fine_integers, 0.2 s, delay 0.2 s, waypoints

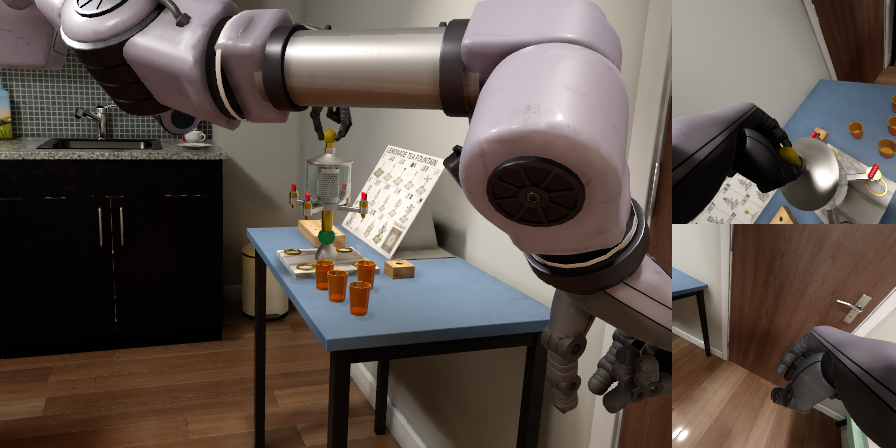R 467 -706 236, 3 26 -96, 100 2 4, 19, tips 14 30 125, 22 64 125, 5 63 125, -11 40 66, -27 38 60. L 630 401 328, 0 0 -100, -91 42 0, 22, tips 18 -27 124, 22 -65 125, 5 -63 125, -12 -43 56, -28 -40 51. Base. Camera 160 -1033 440, 32 92 -21, 95 -32 3
46697,-70648,23621,-20692,-21202,-3214,1877,1443,2977,12456,2196,6386,12522,500,6324,12538,-1131,4017,6602,-2708,3779,5965,62992,40134,32815,-16957,26417,-46,2226,1826,-2708,12414,2209,-6520,12505,500,-6346,12527,-1178,-4283,5551,-2776,-4023,5098,0,0,0

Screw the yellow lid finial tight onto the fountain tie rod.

46739,-70663,23633,-20696,-21206,-3209,1877,1443,2977,12456,2196,6386,12522,500,6324,12538,-1131,4017,6602,-2708,3779,5965,63017,40048,32870,-16953,26495,56,2572,1764,-2480,12447,2218,-6710,12510,500,-6580,12551,-1163,-4253,5569,-2757,-4034,5100,0,1,0
